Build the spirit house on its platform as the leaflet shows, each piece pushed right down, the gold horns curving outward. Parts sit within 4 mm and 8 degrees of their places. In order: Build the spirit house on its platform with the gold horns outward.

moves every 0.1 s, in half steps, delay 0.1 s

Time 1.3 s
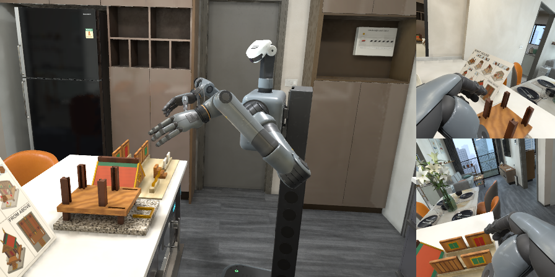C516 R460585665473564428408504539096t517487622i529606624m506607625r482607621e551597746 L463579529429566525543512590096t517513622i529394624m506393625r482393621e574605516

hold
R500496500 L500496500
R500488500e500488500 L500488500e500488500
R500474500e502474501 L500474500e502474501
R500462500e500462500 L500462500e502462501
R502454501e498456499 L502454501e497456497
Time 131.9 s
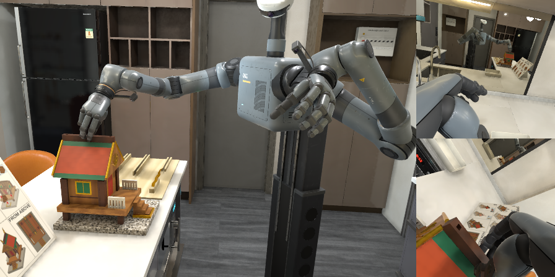C516 R404577513464593499494497400015t517531624i525562625m506562625r486543556e461549615 L540539420429566475478512597096t517513622i529394623m506393625r482393621e636565479

Rt500492500i501508500m500508500r500498504
Rt500488500i501512500m500512500r500497506
Rt500488500i501512500m500512500r500498507
Rt500493500r500499506
Rr500500504
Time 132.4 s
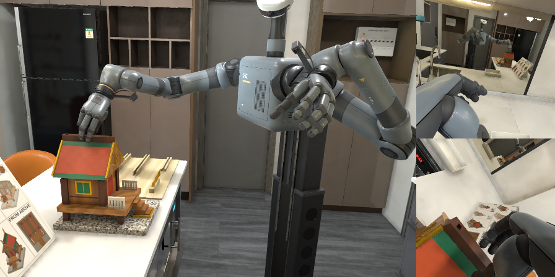C516 R404577513464593499494497400040t517518624i526575625m506575625r487540563e461549615 L540539420429566475478512597096t517513622i529394623m506393625r482393621e636565479

Rr500500503
hold
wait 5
R499496502
R500488500
R503472503
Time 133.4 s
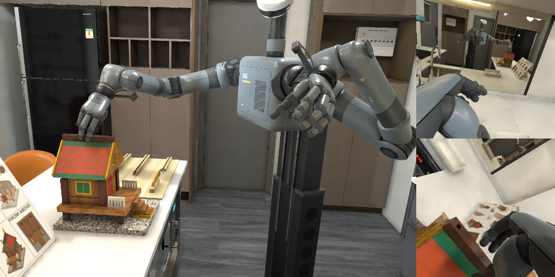C516 R404577513464593499494497400044t516516624i526577625m506577625r487540567e461549615 L540539420429566475478512597096t517513622i529394623m506393625r482393621e636565479

R508454509
R522458525499506502500e499480531
R543480551498512501500e511496566
R558508570495514503500e526518587
R563530575495516503500
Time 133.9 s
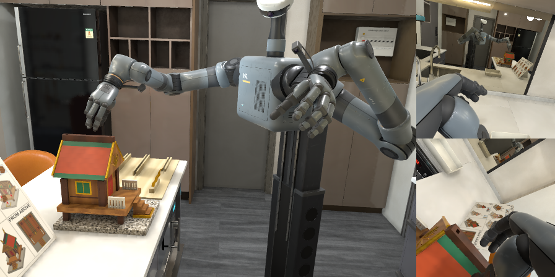C516 R411569520463593500489495401044t516516624i526577625m506577625r487540567e462546623 L540539419429566475478512597096t517513622i529394623m506393625r482393621e636565479

R563544575495516503500
R562548573495516503500
R562550571496516501500
R562548571496516501500
R562548573497516503500
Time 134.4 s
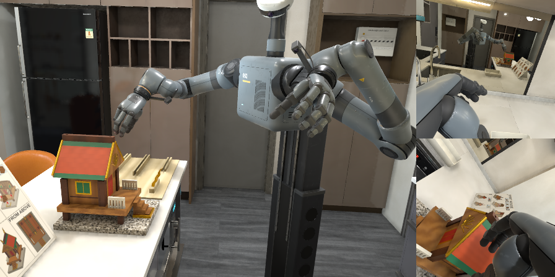C516 R428581540460592501474489404044t516516624i526577625m506577625r487540567e474553647 L540539420429566475478512597096t517513622i529394623m506393625r482393621e636565479

R560550572497516503500
R555556567496514501500
R549564561496514501500
R543574551498512501500
R534580540499508502500
